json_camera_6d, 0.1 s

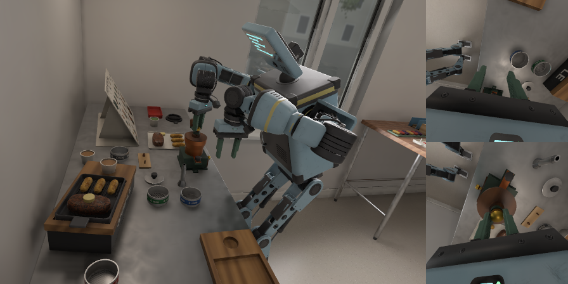R -67 -64 1180, -18 89 42, -53 27 -80, 27. L 46 42 951, -17 89 42, -94 -2 -34, 46. Base. Camera 637, 16 -89 -43
{"right": {"position": [-0.067, -0.064, 1.180], "rotation": [0.827, 0.367, -0.426, -0.533, 0.270, -0.802], "gripper": 0.027}, "left": {"position": [0.046, 0.042, 0.951], "rotation": [0.296, 0.452, -0.842, -0.941, -0.016, -0.339], "gripper": 0.046}, "base": [0.000, 0.000, 0.000]}

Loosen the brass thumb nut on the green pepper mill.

{"right": {"position": [-0.066, -0.063, 1.181], "rotation": [0.977, 0.211, -0.032, -0.117, 0.404, -0.907], "gripper": 0.000}, "left": {"position": [0.046, 0.042, 0.951], "rotation": [0.296, 0.452, -0.842, -0.941, -0.016, -0.339], "gripper": 0.046}, "base": [0.000, 0.000, 0.000]}
